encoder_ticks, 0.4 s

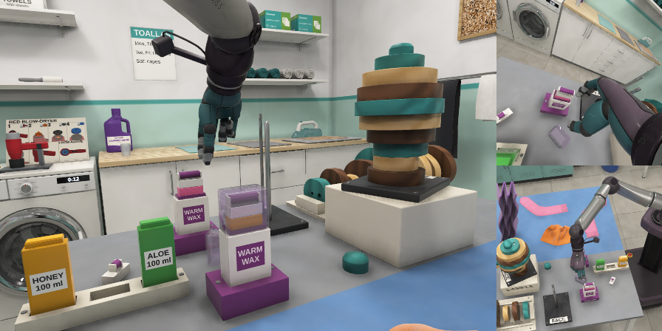R joints 66 71 77 69 -39 56 -34, 628 -204 199, -6 14 -99, 89 46 1, 53, tips 15 13 124, 23 81 125, 6 82 125, -10 41 59, -22 40 54. Torso joints 723. Camera 90 -460 270, 94 30 -16, 30 -95 -4
2794,2854,2918,2838,1599,2685,1660,53,15,13,124,23,81,125,6,82,125,-10,41,59,-22,40,54,723

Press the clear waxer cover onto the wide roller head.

2845,2754,2760,3034,1463,2396,1904,59,15,11,124,24,83,125,6,84,125,-10,41,65,-22,40,58,722
